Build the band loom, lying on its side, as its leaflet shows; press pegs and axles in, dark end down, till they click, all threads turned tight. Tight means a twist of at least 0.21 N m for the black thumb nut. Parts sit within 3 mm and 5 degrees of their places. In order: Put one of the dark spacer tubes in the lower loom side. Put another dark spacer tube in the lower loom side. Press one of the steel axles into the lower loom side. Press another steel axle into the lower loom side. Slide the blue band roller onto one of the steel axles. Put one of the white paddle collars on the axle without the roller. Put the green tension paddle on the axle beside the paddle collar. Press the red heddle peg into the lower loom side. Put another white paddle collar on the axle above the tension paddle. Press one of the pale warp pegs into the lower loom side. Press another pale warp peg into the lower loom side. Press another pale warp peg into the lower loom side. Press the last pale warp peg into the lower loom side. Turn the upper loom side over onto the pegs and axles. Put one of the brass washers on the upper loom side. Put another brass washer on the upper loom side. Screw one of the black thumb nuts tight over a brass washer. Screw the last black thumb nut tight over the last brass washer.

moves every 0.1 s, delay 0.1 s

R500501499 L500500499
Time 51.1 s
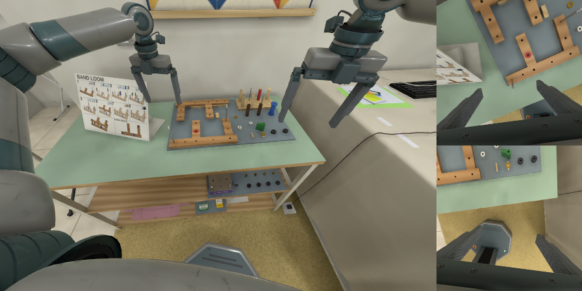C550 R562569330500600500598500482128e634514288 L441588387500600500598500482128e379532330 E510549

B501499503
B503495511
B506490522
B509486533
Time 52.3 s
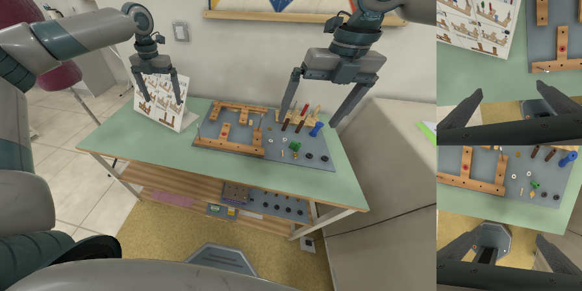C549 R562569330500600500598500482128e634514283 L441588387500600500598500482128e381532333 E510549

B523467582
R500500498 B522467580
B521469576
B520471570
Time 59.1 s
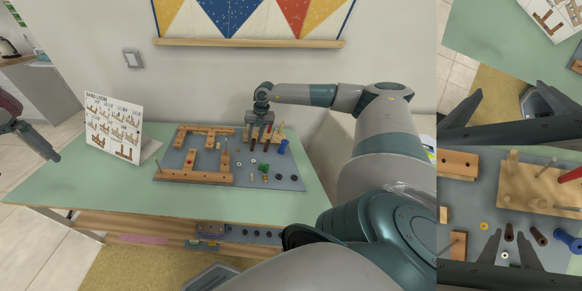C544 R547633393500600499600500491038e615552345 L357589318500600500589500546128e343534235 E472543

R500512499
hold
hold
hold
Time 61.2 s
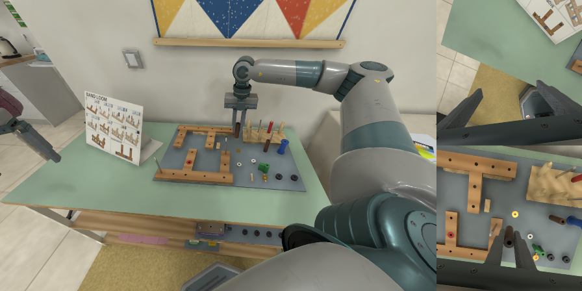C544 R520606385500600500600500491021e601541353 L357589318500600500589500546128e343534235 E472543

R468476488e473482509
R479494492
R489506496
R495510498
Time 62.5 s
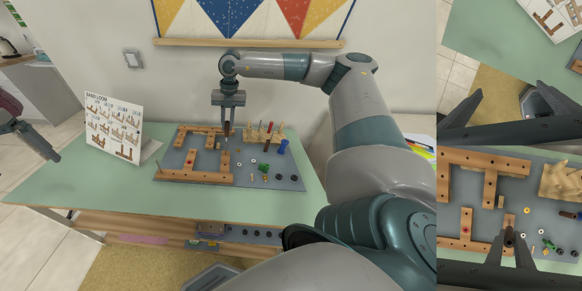C544 R509603382500600500600500491021e591537358 L357589318500600500589500546128e343534235 E472543

R501518499
R501529499
R500540499
R500551499
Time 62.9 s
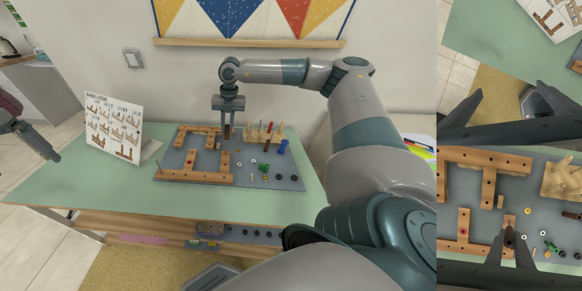C544 R509610382500600500600500491021e591542358 L357589318500600500589500546128e343534235 E472543

R500556499e499522503
R501552499e497519503
R500544499
R500532499
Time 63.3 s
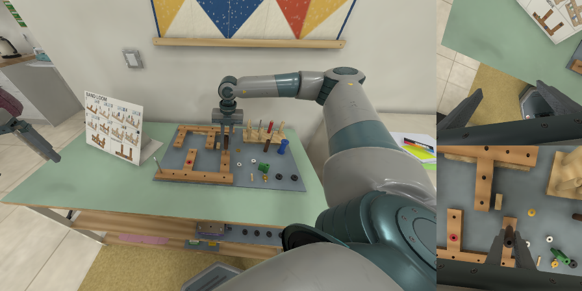C544 R509626382500600499600500491021e590548359 L357589318500600500589500546128e343534235 E472543

R500522499
R501513499
hold
hold
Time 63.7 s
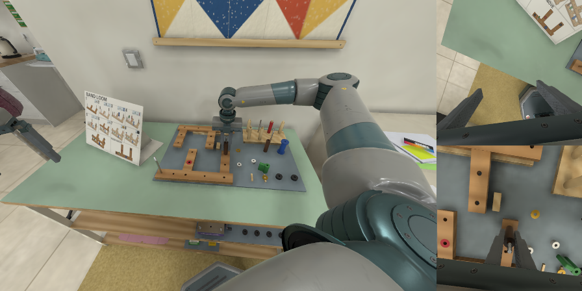C544 R509633382500600500600500491021e590550359 L357589318500600500589500546128e343534235 E472543

hold
hold
R500501499500500500514
hold
hold
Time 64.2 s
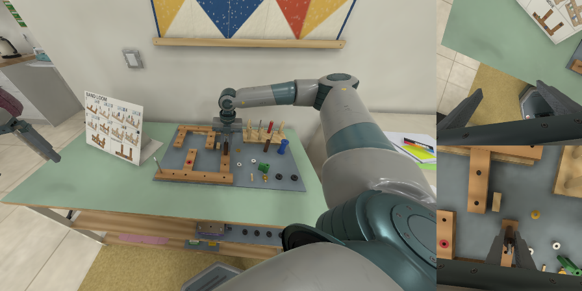C544 R510634382500600500600500491022e590551359 L357589318500600500589500546128e343534235 E472543

hold
R501495499
R501486499
R500470499
R500453499
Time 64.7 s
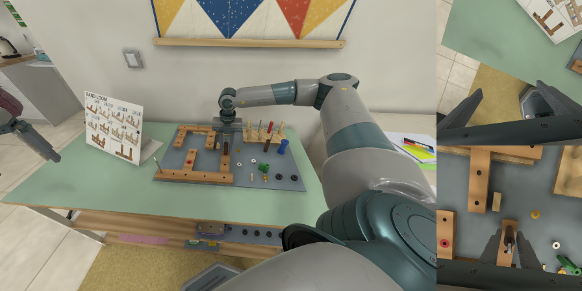C544 R510632382500600500600500491035e590550359 L357589318500600500589500546128e343534235 E472543

R502440500
R507432500e506470494
R520438502500500500503e517473489
R538452506
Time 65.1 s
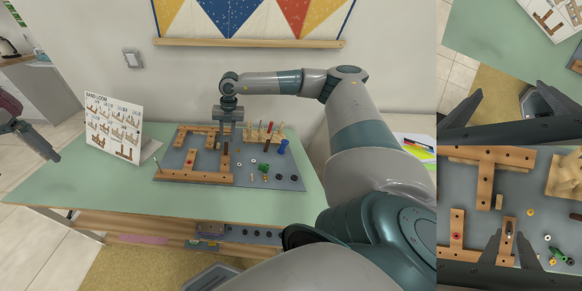C544 R510616382500600500600500491035e592544358 L357589318500600500589500546128e343534235 E472543

R555474509
R565495511
R570510512
R571519512
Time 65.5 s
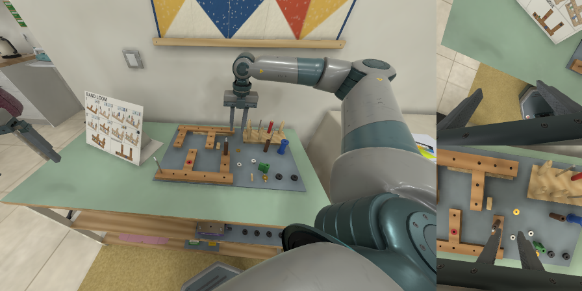C544 R526605385499600500600501491038e607542350 L357589318500600500589500546128e343534235 E472543

R571523512e545517470
R571523511e542515469
R569524511e537512470
R566524511
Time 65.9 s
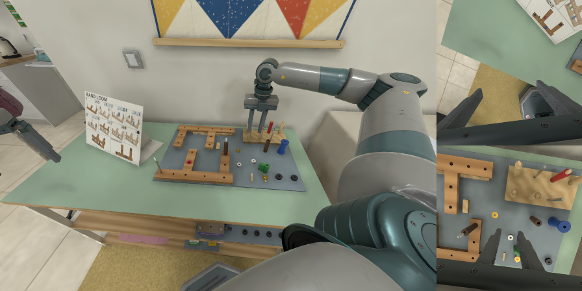C544 R546611388499600500600501491038e618546343 L357589318500600500589500546128e343534235 E472543

R554526509
R537528506
R520527502
R508522500
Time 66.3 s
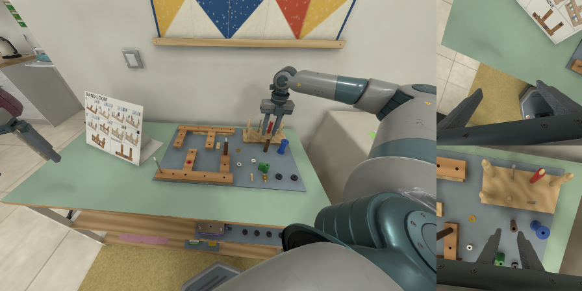C544 R564619392499600500600501491038e627551334 L357589318500600500589500546128e343534235 E472543

R503514499
hold
R500503499
hold
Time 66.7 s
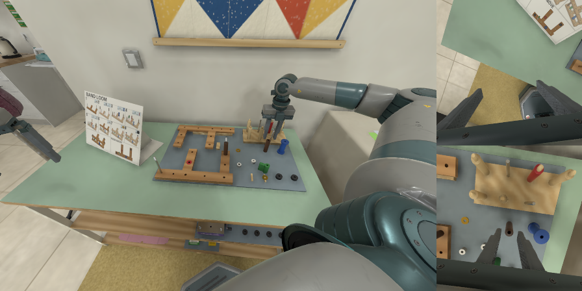C544 R566624392500600500600500491038e628551334 L357589318500600500589500546128e343534235 E472543

hold
hold
R500507499
R500515498
R500526498
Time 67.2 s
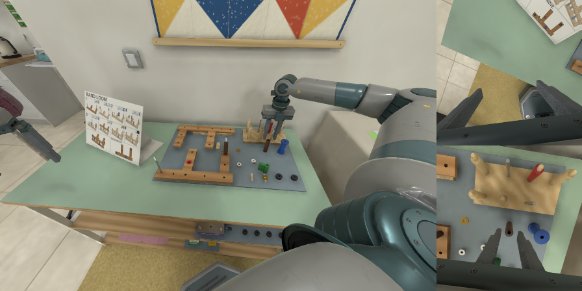C544 R565625392500600500600500491038e627552334 L357589318500600500589500546128e343534235 E472543

R500532499
R500533499
R500528499
R500520499
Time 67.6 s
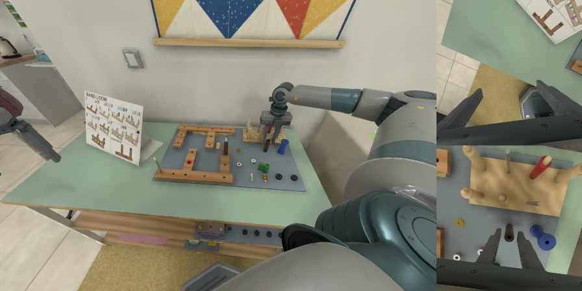C544 R565634392500600500600500491038e627554335 L357589318500600500589500546128e343534235 E472543

R500512499
hold
R500502499
hold
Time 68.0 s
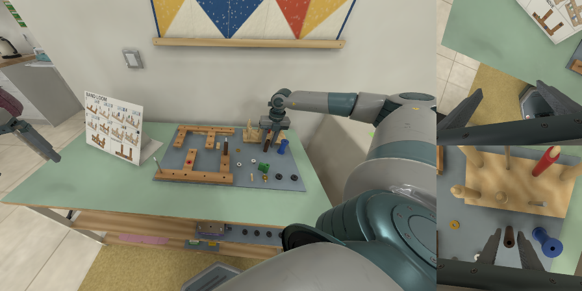C544 R565638392500600500600500491038e627555335 L357589318500600500589500546128e343534235 E472543

R500500499500500500462
hold
hold
hold
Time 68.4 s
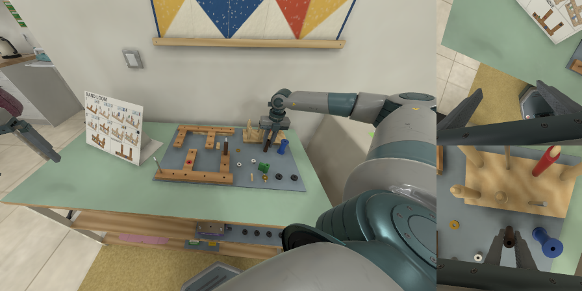C544 R565638392500600500600500491021e627555335 L357589318500600500589500546128e343534235 E472543

R500499499
R500491499
R499480498
R494464497
R486452494
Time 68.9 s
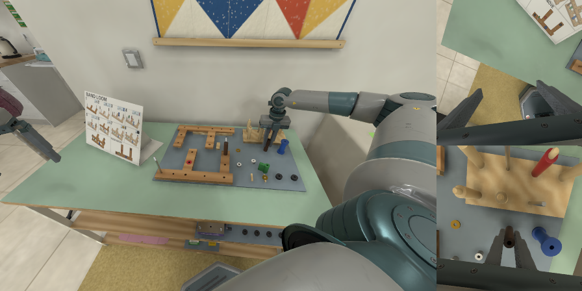C544 R565636392500600500600500491021e627554334 L357589318500600500589500546128e343534235 E472543

R471451490e489484510
R456456486
R443467482
R436477479
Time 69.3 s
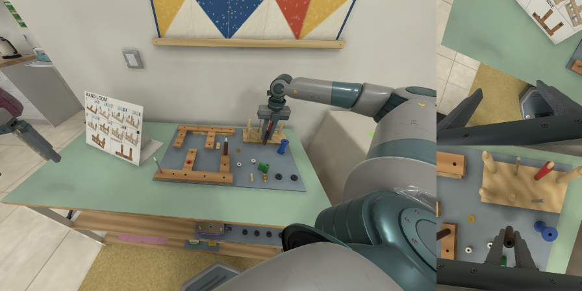C544 R556620389500600500600500491021e623549339 L357589318500600500589500546128e343534235 E472543

R433483478
R431486477e457485531
R430487477e453484531
R430487477e450484530
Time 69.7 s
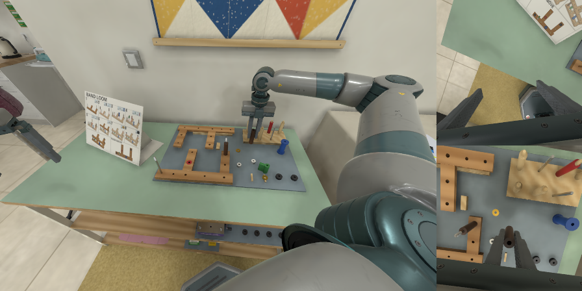C544 R538615383500600500600500491021e614546346 L357590318500600500589500546128e343534235 E472543

R430487477e446485529
R431487477e443485527
R431487478e440485525
R431488477e439484522
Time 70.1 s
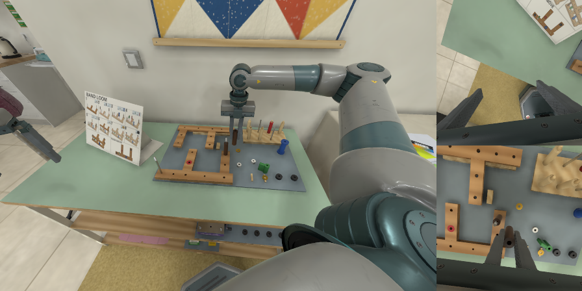C544 R513610376500600500600500491021e593540357 L357590318500600500589500546128e343534235 E472543

R431488477e437483519
R431488477
R431487478
R431487478
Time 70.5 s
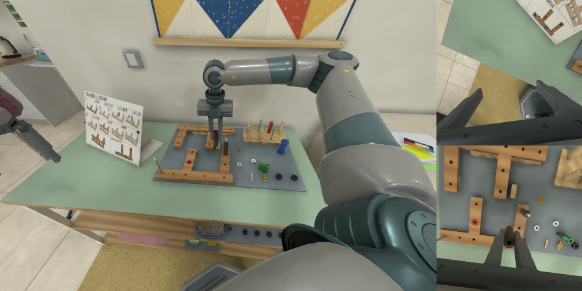C544 R494606370501600500600499491021e579536362 L357589318500600500589500546128e343534235 E472543

R431487477
R431487477
R431487477e431488500
R431487478e430487496
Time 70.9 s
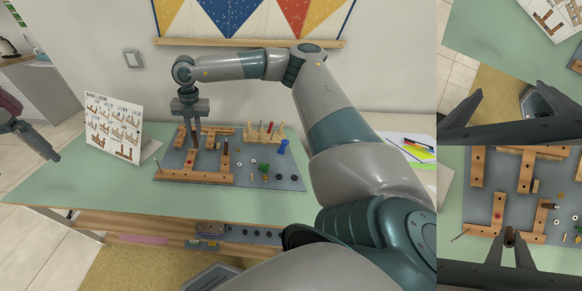C544 R470602363500600500600499491021e552532365 L357589318500600500589500546128e343534235 E472543

R431487478e429487492
R431488478
R434488478
R440491480
